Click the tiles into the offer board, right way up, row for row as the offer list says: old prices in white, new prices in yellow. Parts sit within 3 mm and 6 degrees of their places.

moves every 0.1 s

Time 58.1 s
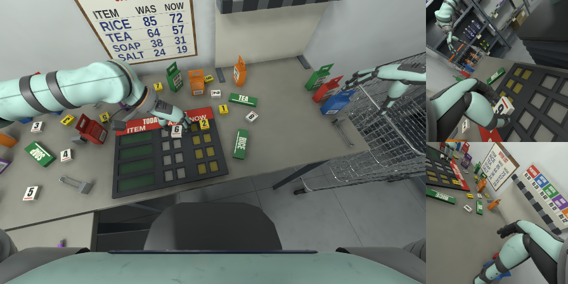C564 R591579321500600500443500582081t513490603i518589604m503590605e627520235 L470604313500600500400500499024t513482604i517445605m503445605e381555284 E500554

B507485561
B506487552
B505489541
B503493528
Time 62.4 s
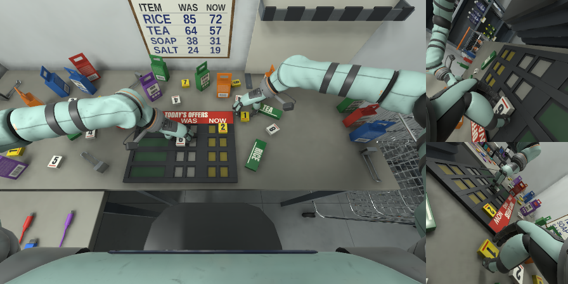C564 R526622340501600500400501505033t513516604i518561605m504562605e600555295 L470620313500599514400500502024t513482604i517445605m503445605e381565280 E500554

R500504499t499503500i500495500m500495500 L500501499
R500500499t499503500i500495500m500495500
Rt500499500i500499500m500495500
Rt501504500i500497499m500499500
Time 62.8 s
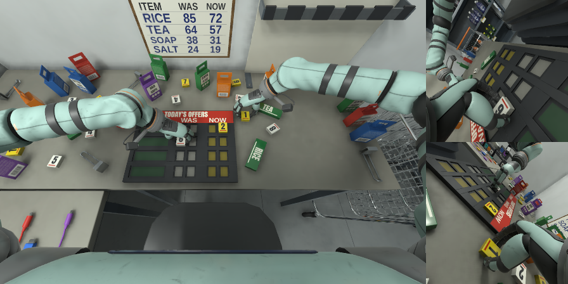C564 R526623340501600500400501505028t513517604i518558606m504557605e600555295 L471620313500599514400500502024t513482604i517445605m503445605e381565280 E500554

Rt501513498i500492498m500498499
Rt502522494i499488496m500496498
Rt502522494i499487496m500495498 Lt502483496i500510497m500506498
Rt502522493i499485495m500492497 Lt501494499i500503499m500502499
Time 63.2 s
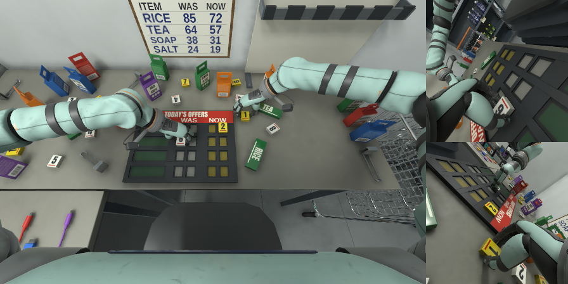C564 R526623340501600500400501505025t513520604i517557605m503558605e600555295 L471620313500599514400500502025t513482604i517445605m503445605e381565280 E500554

Lt500501500i500499500m500499500
L500499499m500498500
L500498499t500501500i500498500m500498500
L500497499t500501500i500497500m500497500
